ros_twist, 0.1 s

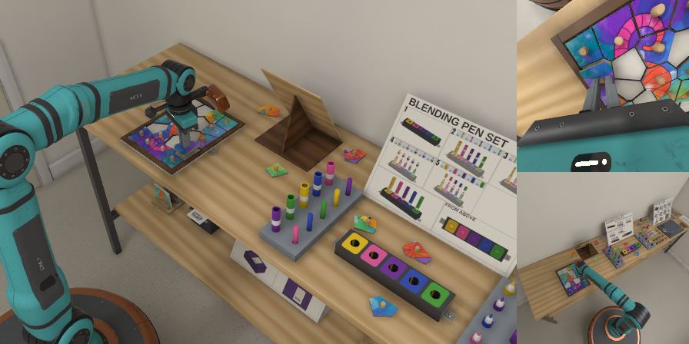R 486 384 48, 0 0 -100, -32 95 0, 11. Base. Camera 370 -842 1092, 19 69 -69, 96 -27 -1

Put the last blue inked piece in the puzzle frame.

twist: {linear: {x: 0.000, y: 0.000, z: 0.000}, angular: {x: 0.00, y: 0.00, z: 0.00}}
gripper: {position: 0.000}
cmd_vel: {linear: {x: 0.000, y: 0.000}, angular: {z: 0.00}}
